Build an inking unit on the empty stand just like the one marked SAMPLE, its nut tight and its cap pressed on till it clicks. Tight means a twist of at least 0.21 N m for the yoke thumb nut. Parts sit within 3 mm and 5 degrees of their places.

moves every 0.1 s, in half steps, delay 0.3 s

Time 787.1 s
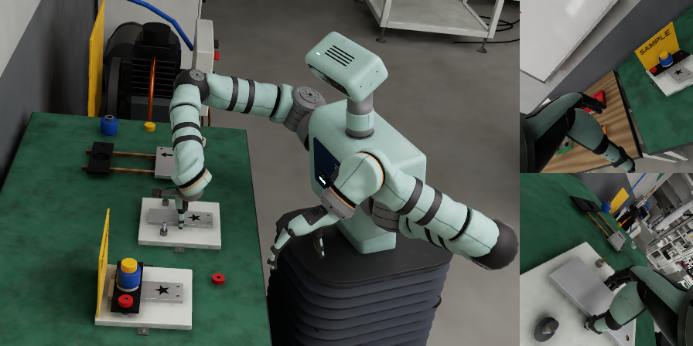C530 R486776654500600500493500600058t513505605i518576605m503576605e483707698 L545710534500600500591500542081t513510603i518411604m503410605e634696543

R502486502t500501500i500499500
R502462502
R493440513498490500500m500497500
R478426528500470500500m500496500
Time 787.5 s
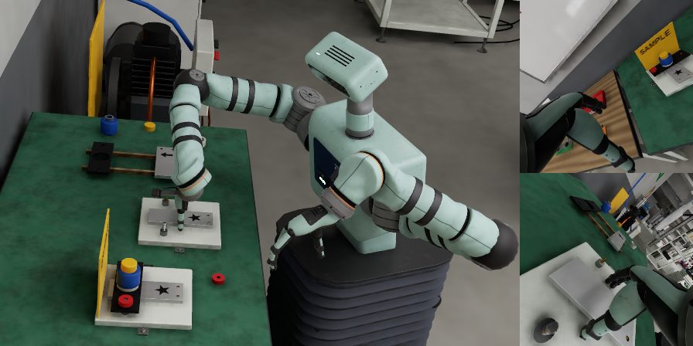C530 R486776654500600500493500600077t513495604i518584605m503585605e483707698 L545710534500600500591500542081t513510603i518411604m503410605e634696543

R461432545500458500500m500496500
R445452562500454500500
R434472573500454500500e509472584
R430484576500454500500
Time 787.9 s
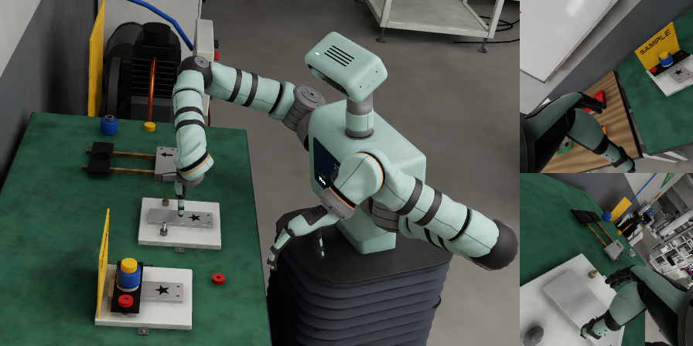C530 R483765657500600500483500598075t513496604i518583605m503585605e485696702 L545710534500600500591500542081t513510603i518411604m503410605e634696543

R430492578502454502500
R432496578502454502500
R432496578500452502500
R430496578500452502500
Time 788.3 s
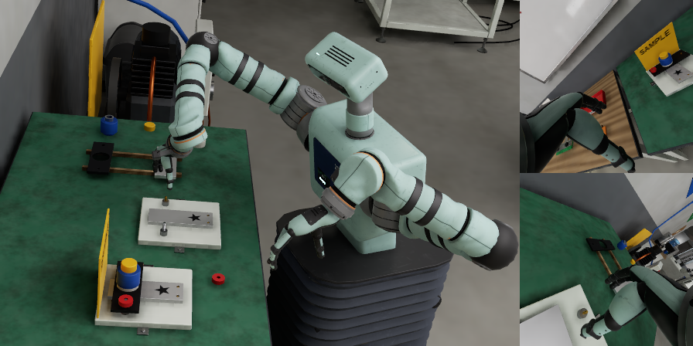C530 R470758671501600499450501586074t513496604i518583605m503583605e488688720 L545710535500600500591500542081t513510603i518411604m503410605e634696543

R430498578500454502500
R428500578500454502500
R428500580500454502500
R430500580500454502500
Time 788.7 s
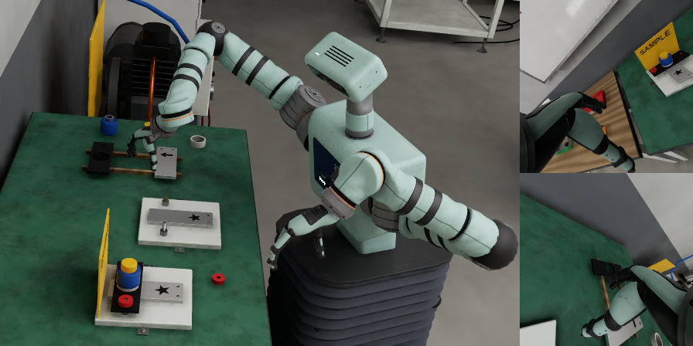C530 R454757688501600500422501563074t513496604i518583605m503583605e493689741 L545710535500600500591500542081t513510603i518411604m503410605e634696543

R432504578498454500500
R432512576498452500500
R439524567498456502500
R452536554500464504500
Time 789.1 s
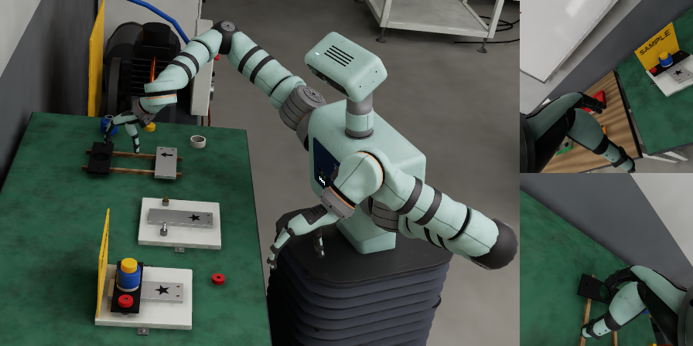C530 R440758702501600501407501537074t513496604i518583605m503583605e501694758 L545710535500600500591500542081t513510603i518411604m503410605e634696543

R471540534500472502500
R487536515498482502500
R498524504498492502500
R502508502
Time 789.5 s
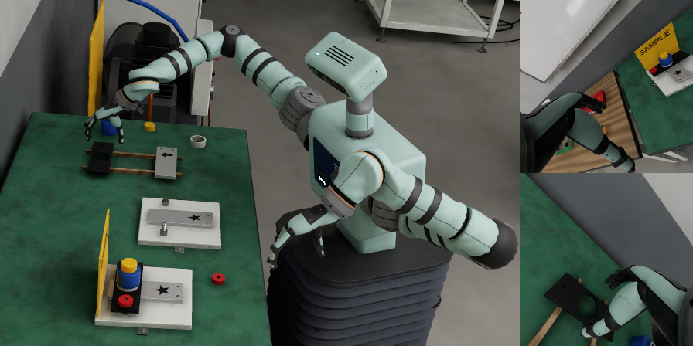C530 R425763718501600501400501500074t513496604i518583605m503583605e504699764 L545710535500600500591500542081t513510603i518411604m503410605e634696543

hold
hold
hold
hold
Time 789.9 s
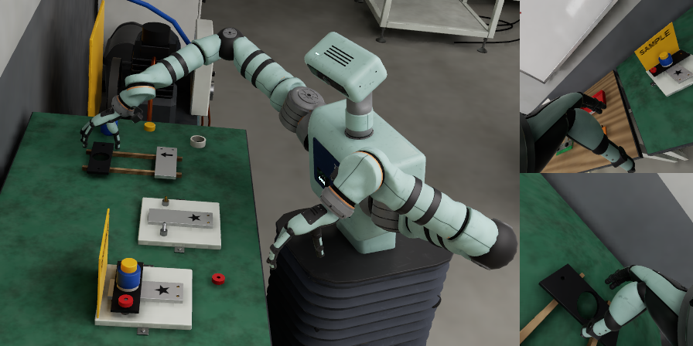C530 R424769720500600500400500492074t513496604i518583605m503583605e504701765 L545710535500600500591500542081t513510603i518411604m503410605e634696543

R502498498
hold
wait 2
R504512500
R504526500
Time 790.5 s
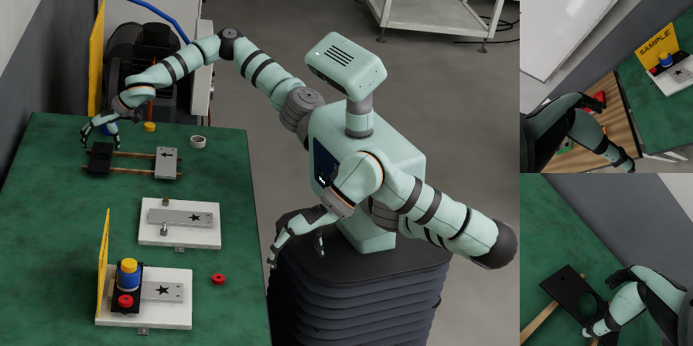C530 R423769720500600500400500492074t513496604i518583605m503583605e504701764 L545710535500600500591500542081t513510603i518411604m503410605e634696543

R502532500
R502528500
R502520500
R502510500
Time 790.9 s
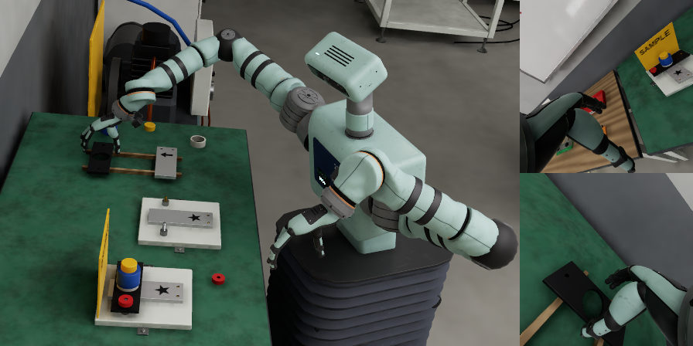C530 R424773720500600500400500492074t513496604i518583605m503583605e503702764 L545710535500600500591500542081t513510603i518411604m503410605e634696543

hold
hold
hold
Rt500507500i500493500m500494500
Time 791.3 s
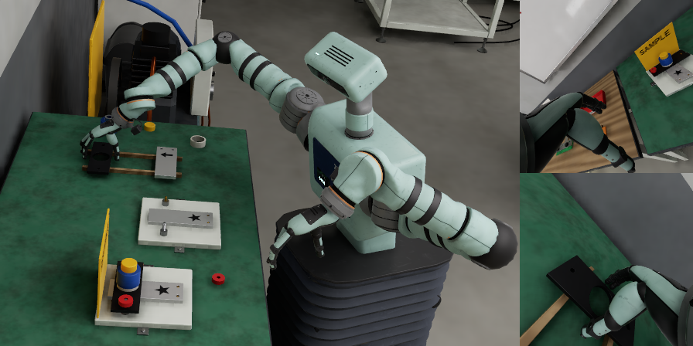C530 R424778720500600500400500492074t513496604i518583605m503583605e501703763 L545710535500600500591500542081t513510603i518411604m503410605e634696543

R502498500t500513500i500487500m500488500
Rt500512500i500487500m500488500
Rt500504500i500497500m500499500
Rt500509500i500495500m500499500
Rt500516499i499491500m500497499
R502494502t501517499i499489500m500495500
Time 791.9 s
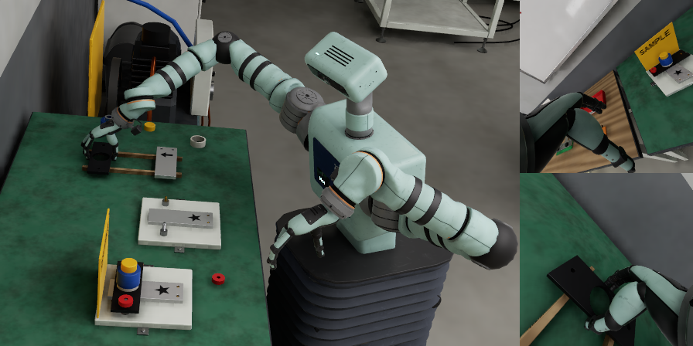C530 R424778720500600500400500492055t513505604i518573605m503573605e501703763 L545710535500600500591500542081t513510603i518411604m503410605e634696543

R502490502t501518498i499487499m500493499
R502478500500504500500
R502462500500510500500i500487499
R508448495500524502500
R513440487500544500500e495476484
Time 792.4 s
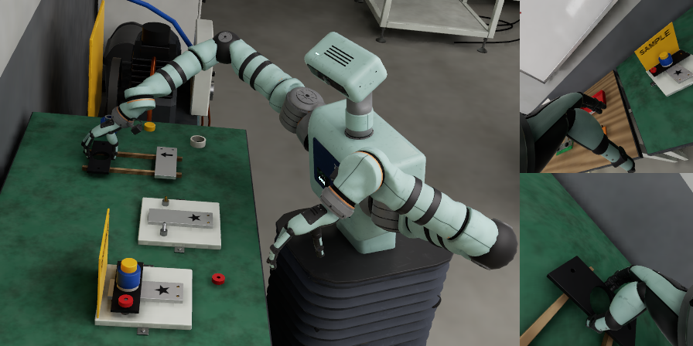C530 R424777720500600500400500492053t513507604i517572605m503573605e502703763 L545710535500600500591500542081t513510603i518411604m503410605e634696543

R520442476500558500500
R529452466502562500500
R535462457502562500500
R538470451502564500500
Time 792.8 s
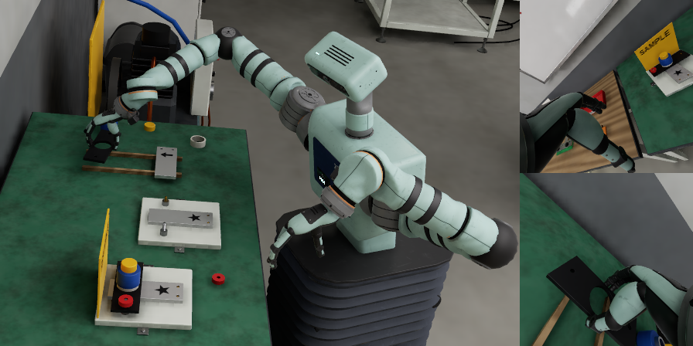C530 R425766718500600500401500517053t513507604i518572605m503573605e502700763 L545710535500600500591500542081t513510603i518411604m503410605e634696543

R540478449500564500500
R542484449500564500500
R542490449502564498500
R542492449502562498500
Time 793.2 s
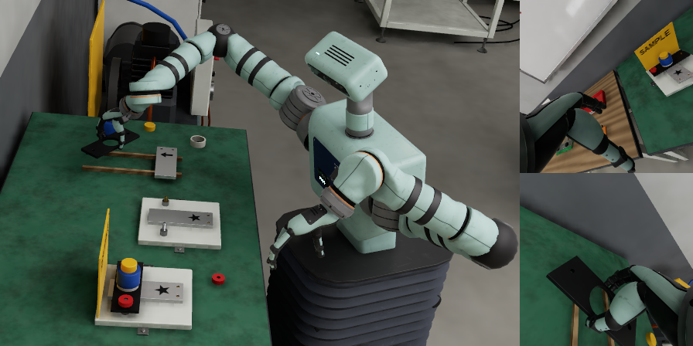C530 R433759708500600500420500560053t513507604i518572605m503573605e497695754 L545710535500600500591500542081t513510603i518411604m503410605e634696543

R542494449502562500500
R542496449500564500500
R544498448500564500500
R544498450500564498500
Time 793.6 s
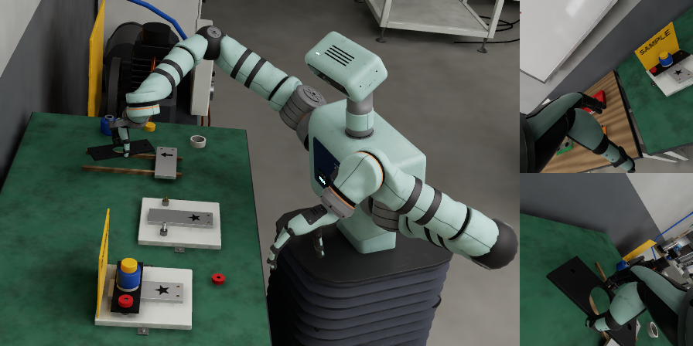C530 R442757697500600500457500590053t513507604i518572605m503573605e491692738 L545710535500600500591500542081t513510603i518411604m503410605e634696543

R542496451500564498500
R542498449500562500500
R542498449500562500500
R542498451500562498500
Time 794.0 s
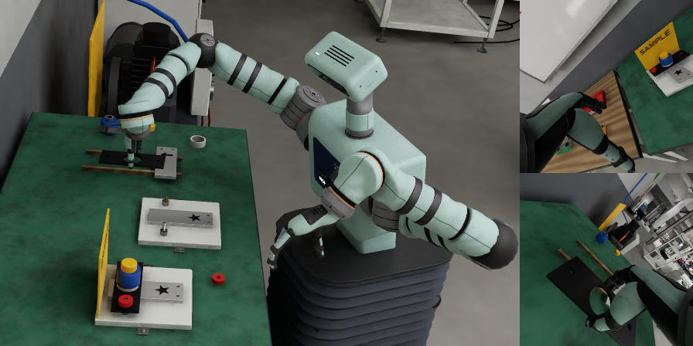C530 R451757686500600500504500600053t513507604i518572605m503573605e487692724 L545710535500600500591500542081t513510603i518411604m503410605e634696543

R542498453500562498500
R542498453498564500500
R542500451498564500500
R542502453500564498500
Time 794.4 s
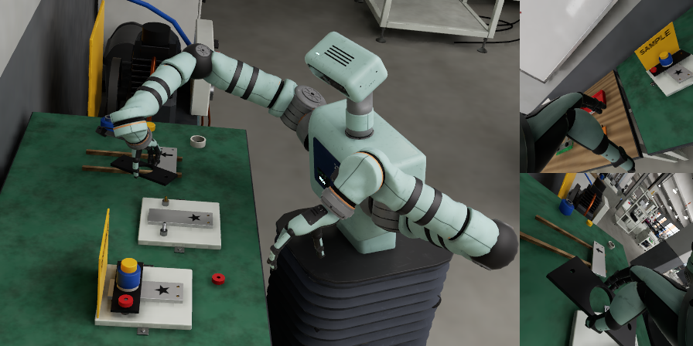C530 R460757674500600500550499587053t513507604i518572605m503573605e485696714 L545710534500600500591500542081t513510603i518411604m503410605e635696543

R542506453500562498500
R540510453498562500500
R535518459498560500500
R528526470498554500500
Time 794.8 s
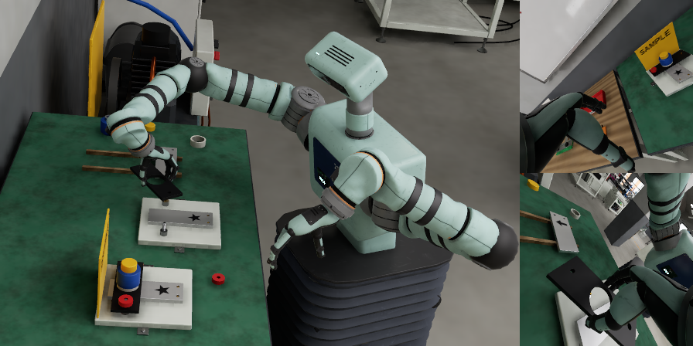C530 R469758663500600501584499554053t513507604i518572605m503573605e482704712 L545710535500600500591500542081t513510603i518411604m503410605e635696543

R519530482498540500500
R510528495498522498500
R504520500498510498500
hold
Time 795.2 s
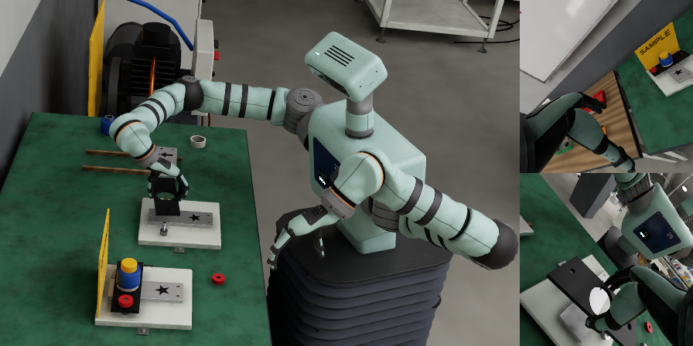C530 R475762654500600501599500515053t513507604i518572605m503573605e480719714 L545710534500600500591500542081t513510603i518411604m503410605e635696543

hold
hold
hold
hold
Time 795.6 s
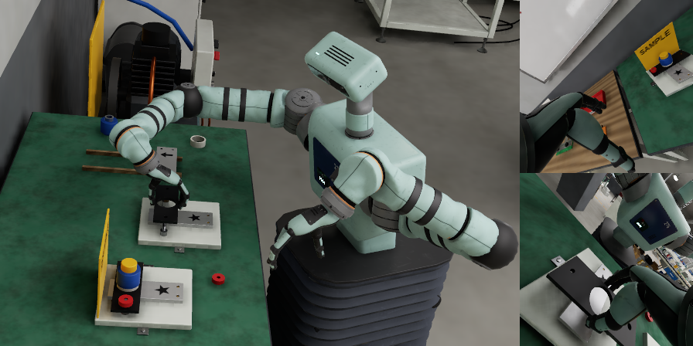C530 R476766654500600500600500508053t513507604i518572605m503573605e480725715 L545710535500600500591500542081t513510603i518411604m503410605e635696543

R500498504
R500498506
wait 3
R500500500
R500504500
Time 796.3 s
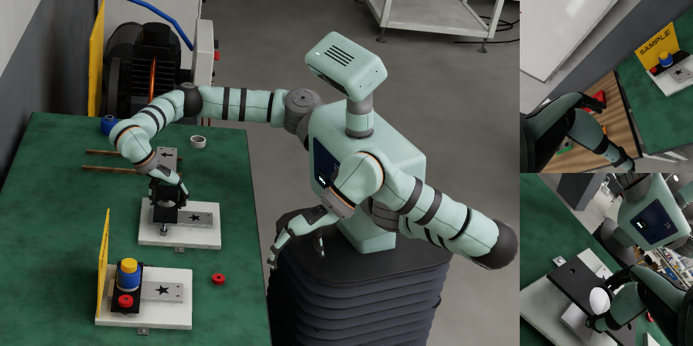C530 R476766654500600500600500508053t513507604i518572605m503573605e480725716 L545710535500600500591500542081t513510603i518411604m503410605e635696543

R500508500
R502510502
R502508502
R502504502
hold
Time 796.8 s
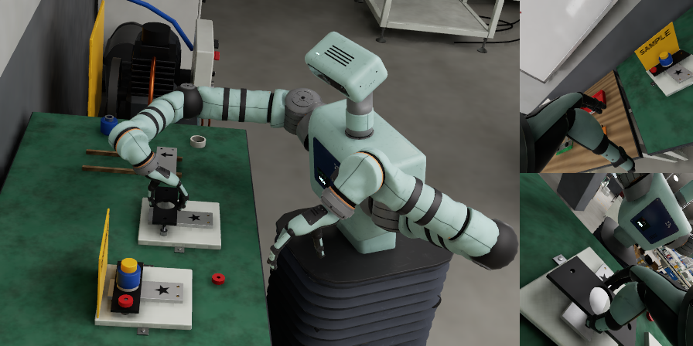C530 R475768654500600500600500508053t513507604i518572605m503573605e480725715 L545710535500600500591500542081t513510603i518411604m503410605e635696543

R502498504
hold
hold
R500496502
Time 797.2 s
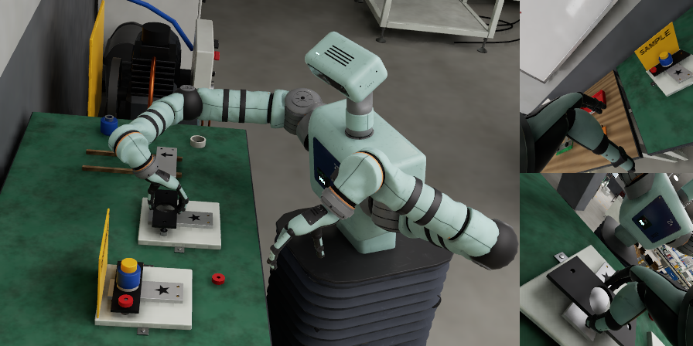C530 R476770653500600500600500508053t513507604i518572605m503573605e480726715 L545710535500600500591500542081t513510603i518411604m503410605e635696543

R500498502
R502502502
R502506502
R502508502
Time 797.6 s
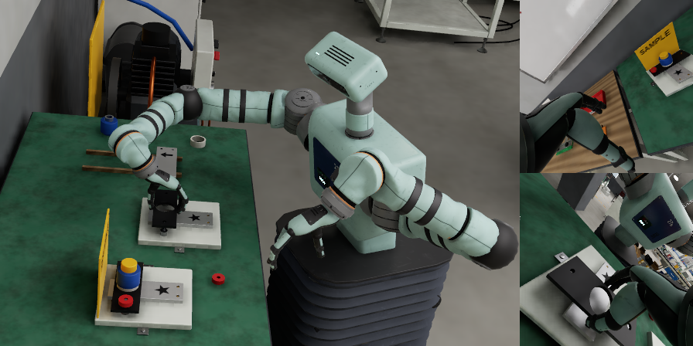C530 R475770654500600500600500508053t513507604i518572605m503573605e480726715 L545710535500600500591500542081t513510603i518411604m503410605e635696543

R502510502
R502510504
R500508504
R500504502
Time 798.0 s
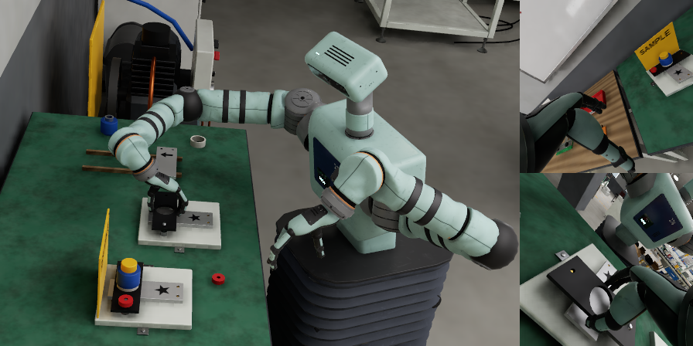C530 R476772654500600500600500508053t513507604i518572605m503573605e481727715 L545710535500600500591500542081t513510603i518411604m503410605e635696543

R502500502
hold
hold
Rt501514499i500491500m500496500
